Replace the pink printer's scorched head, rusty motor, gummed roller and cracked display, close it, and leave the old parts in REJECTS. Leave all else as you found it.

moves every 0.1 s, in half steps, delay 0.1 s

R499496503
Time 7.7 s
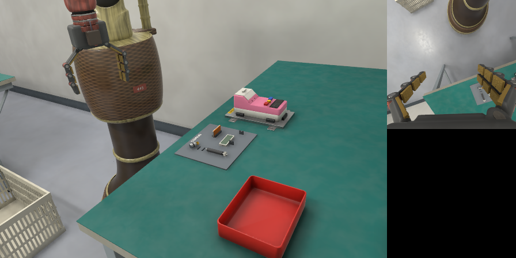C529 R429572453500600499580500559132e417427526

B502500500
B508501500
B516503500
B524504500
B530504500
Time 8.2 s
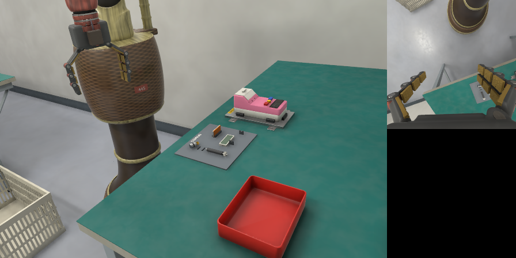C529 R432571450500600499581500559132e420427523

B534505500
B536506500
B537505500
B536505501
B532505501
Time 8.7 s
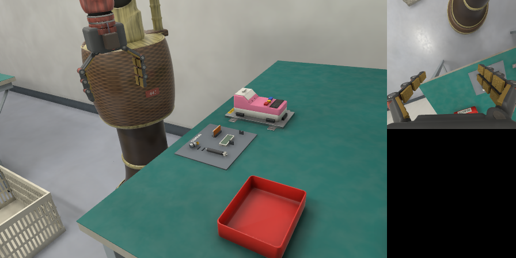C529 R446571436500600499580500559132e433427510

B527504500
B521503500
R498496504 B514502500
hold
hold
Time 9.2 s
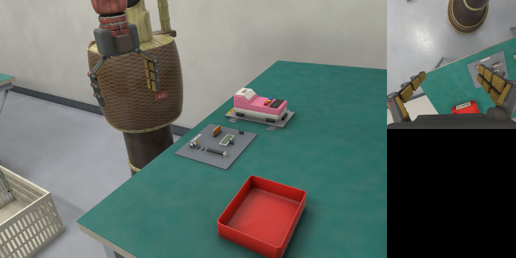C529 R454572428500600499580500559132e442427501

hold
hold
hold
R518496510500500500464
R534494524500498500500
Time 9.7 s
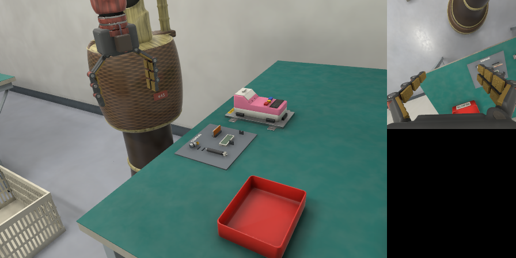C529 R454572428500600499580500559132e443427501

R557494538500496500500
R576496550500492500500
R589496555500490500500
R593498555500490500500
R593500555502490499500
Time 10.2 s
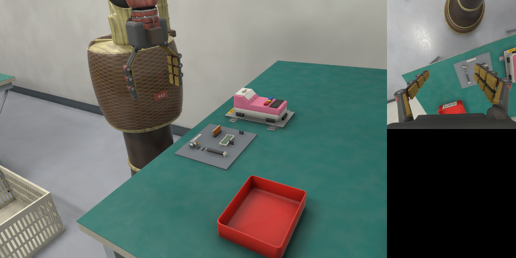C529 R473571440499600499577501564115e450425507

R591500556501488497500
R591502559501488497500
R591504559502490499500
R593506558502490499500
R593506555502488496500
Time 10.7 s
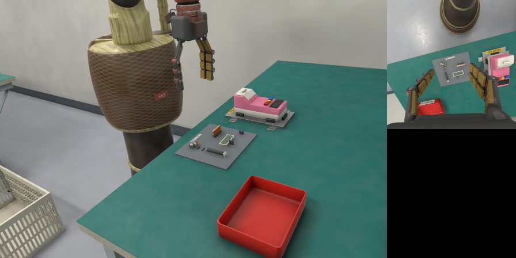C529 R502573457498600499569502572096e463425514

R593508555502488496500
R591510556501490497500
R590512554501490497500
R590514554502490499500
R590518554502490499500
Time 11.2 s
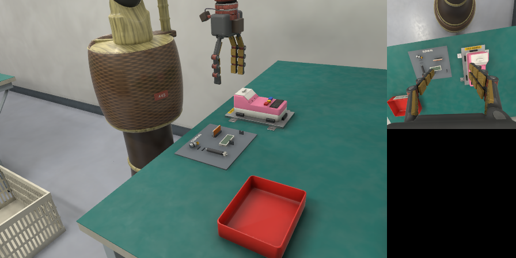C529 R525576470499600499562502578096e473427518

R588524551502488496500
R580530549502490496500
R569536542501492497500
R545536526501494497500
R520530513
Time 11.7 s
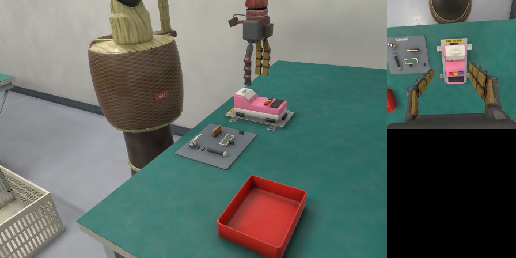C529 R547584483499600499555501583096e489434520

R503516505
R498502501
hold
hold
hold
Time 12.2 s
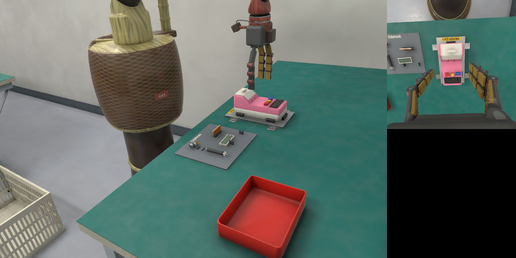C529 R549588485500600500555500584096e492437520

hold
R497496499
R496494498
hold
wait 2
R497512502
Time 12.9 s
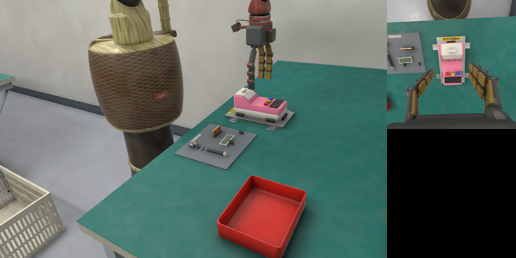C529 R549587484500600500555500584096e492437520

R497530502
R497546502
R499550503
R498550504500500500500
R497546502
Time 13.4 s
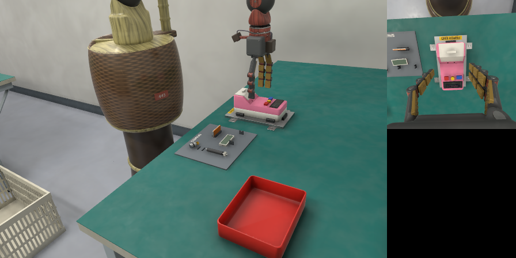C529 R549597485500600500555500584096e496443517

R496538500
R496526500
R497510502
R497500502
hold
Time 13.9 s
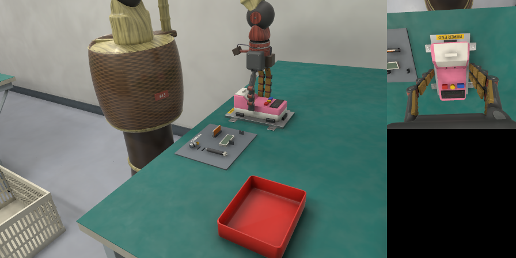C529 R549607485500600500555500584096e500449515

hold
R497496499500500500470
hold
hold
hold
hold
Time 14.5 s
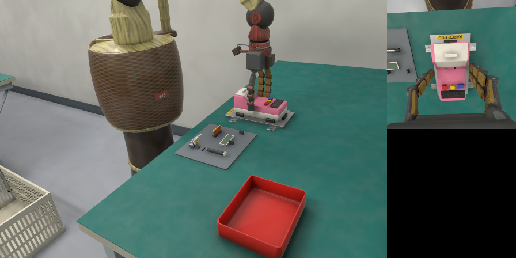C529 R549607485500600500555500584096e500449515

hold
hold
hold
hold
hold
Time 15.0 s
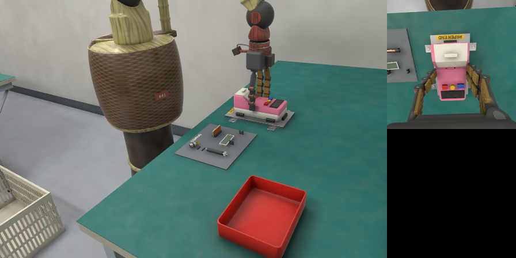C529 R549607485500600500555500584078e500449515

hold
hold
hold
hold
R498498501500492500500
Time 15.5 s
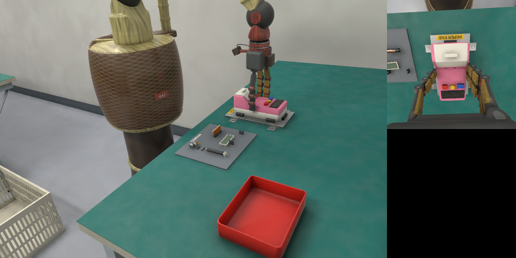C529 R549607485500600500555500584077e500449515

R498498501500484500500
R498498501500476500500
R498496501500470500500
R498494501500470500500
R497490499
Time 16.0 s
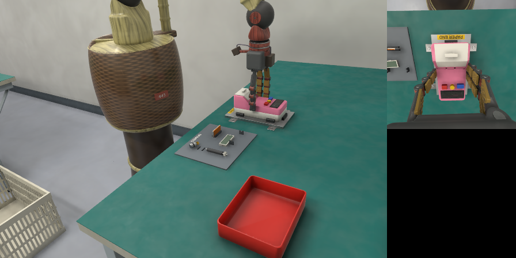C529 R549607485500600500551500586078e500449515

R499486498
R499484498
hold
R498496501
R498496501
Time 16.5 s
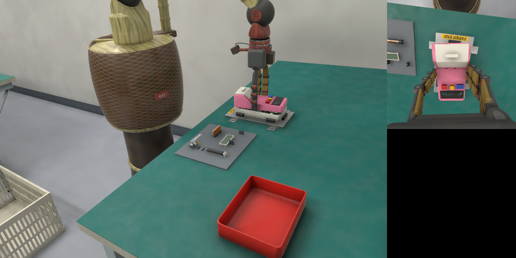C529 R549605485499600500541500591078e500448515

hold
hold
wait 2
R497494502
hold
hold
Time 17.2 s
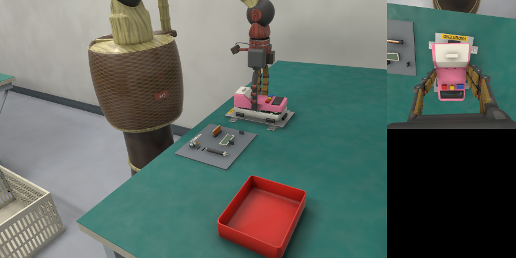C529 R549605485499600500542501591078e500448515

hold
R496496500500508500500
R496496500500516500500
R497494499500518500500
R498492501500518500500
R499480503499512498500
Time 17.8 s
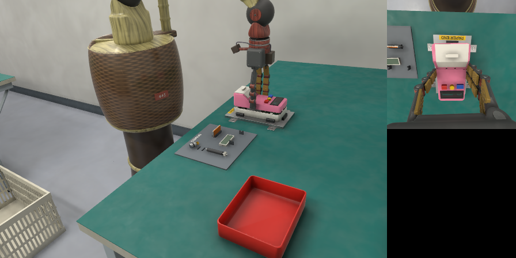C529 R549604485499600500550501586078e500448515

R501466506
R515460528
R533462553
R545474573
R553486582
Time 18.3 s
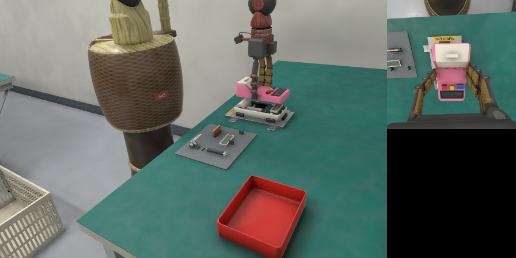C529 R552597491500600499555501584078e498443521

R553496585
R551504581
R543518572
R536530558
R518548533
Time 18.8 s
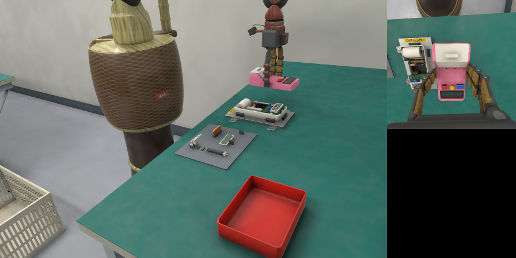C529 R567598513499600499555501584078e506445533

R505560511
R496560500
R496548498
R496530500
R497518502
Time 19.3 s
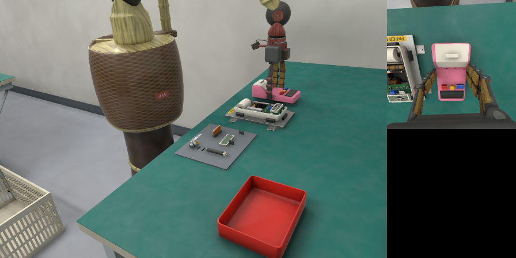C529 R570613517499600500555500584078e515456533

hold
R497500499500500500513
hold
hold
hold
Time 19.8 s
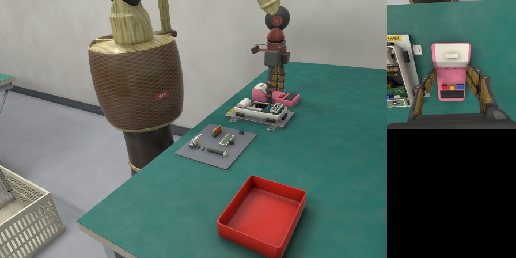C529 R570616518500600500555500584078e516458533

hold
hold
hold
hold
hold
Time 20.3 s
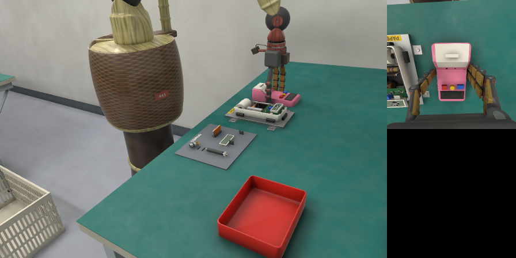C529 R570616517500600500555500584091e516458533

R498486501
R498472501
R497456499
R496444500500500500478
R496436498
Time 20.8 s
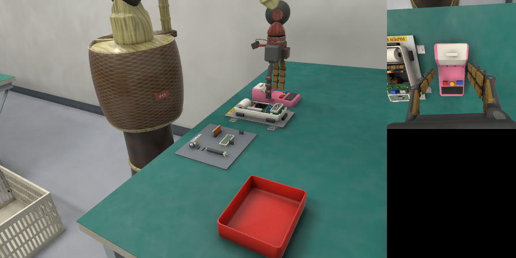C529 R570610517500600500555500584091e514454533

R496436490
R491446463
R488460435
R485474415
R484484406
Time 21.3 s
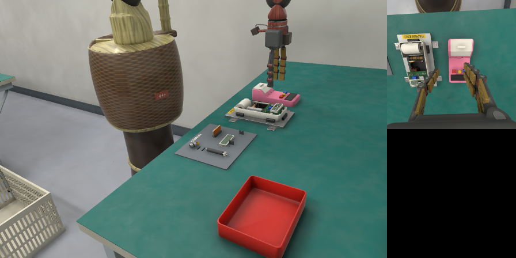C529 R568596507500600500555500584069e506445531

R482492403500500500500
R481498406
R481504413
R483510423
R489514448
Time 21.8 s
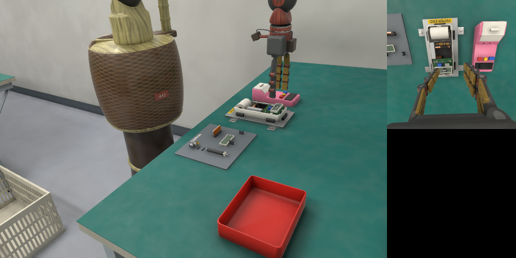C529 R564596482500600501555499584069e503448517

R492514472
R495508489
hold
hold
hold
